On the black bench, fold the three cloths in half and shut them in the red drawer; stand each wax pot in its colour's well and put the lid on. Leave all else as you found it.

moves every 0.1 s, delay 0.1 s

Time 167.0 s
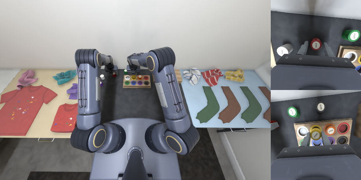C560 R497664391500598521600500499037e526560323 L446677403500598521600500499053e449567332 E500560

R500509499
hold
R501501499
hold
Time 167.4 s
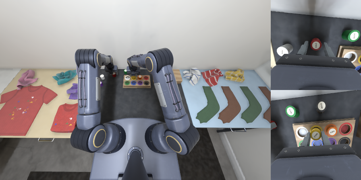C560 R496667392500598521600500499037e525562324 L446676403500598521600500499053e449567332 E500560

hold
hold
hold
L501500499
L502500499
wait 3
R501503499 L500501499500500500496
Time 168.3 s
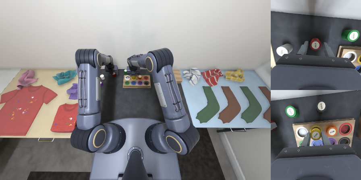C560 R496667392500598521600500499037e525562324 L446676403500598521600500499053e449567332 E500560

R501505499
R501506499
R501506499 L501500499500500500496
R501507499
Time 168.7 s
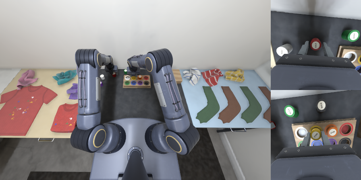C560 R497669392500598521600500499037e525563325 L446677403500598520600500499045e449567332 E500560

R500507500 L501500499500500500496
R500507500 L500500499
R500507499 L500500499501500500496
R501506498
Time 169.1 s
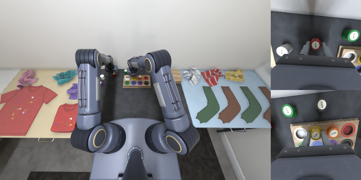C560 R497672392500598521600500499037e524564325 L446676403500598520600500499038e449567332 E500560

R501504499 L501500499500500500496
R500503499
R500501499
L500501499500500500506
hold
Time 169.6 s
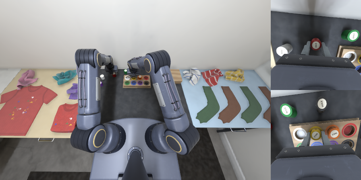C560 R497673392500598521600500499037e524565326 L446676403500598521600500499037e449567332 E500560

R500501499500500500516
hold
hold
hold
hold
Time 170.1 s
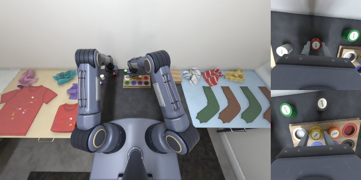C560 R497674392500598521600500499053e524566326 L446676403501598521600500499037e449567332 E500560

hold
R502496499
R503491498
R504488498
R505486498 L500499499
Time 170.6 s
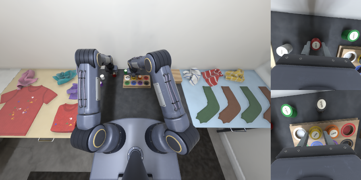C560 R497671391500598521600500499053e525563325 L446676403501598521600500499037e449567332 E500560

R505486498 L501495499
R506488496 L502489499
R512492493 L502484499
R518495491 L503481499e506489493
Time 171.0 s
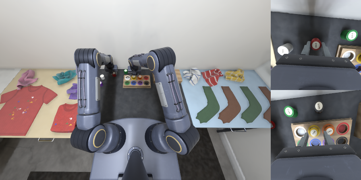C560 R499666391500598521600500499053e527560323 L446674403500598521600500499037e449566331 E500560

R523497488 L503479498
R526497485 L504480498
R529497483 L503482499
R530497482 L505485499
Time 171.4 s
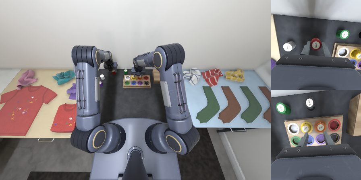C560 R508664386500598521600500499053e533554321 L447665403500598521600500499037e451560328 E500560

R533497482 L510490498
R533498482 L517495496
R533498483 L522498495
R533498483 L525498495
